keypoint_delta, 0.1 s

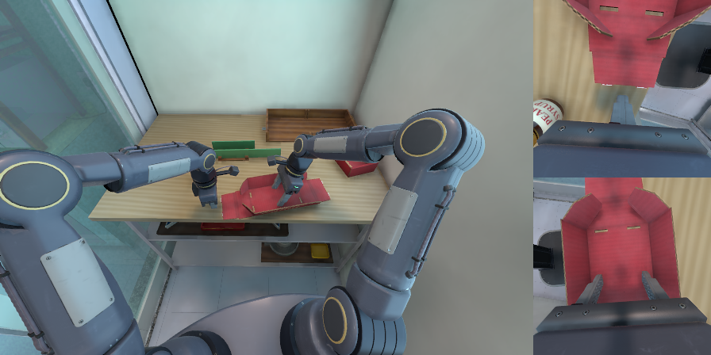R 41 590 449, -37 93 -8, -21 0 98, 70. L -183 584 401, -2 100 0, 21 1 -98, 0. Base. Camera 607, 0 74 67, 100 0 0

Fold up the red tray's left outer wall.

R499510500503501495501501504 L501500501500500499500500499 B500500500
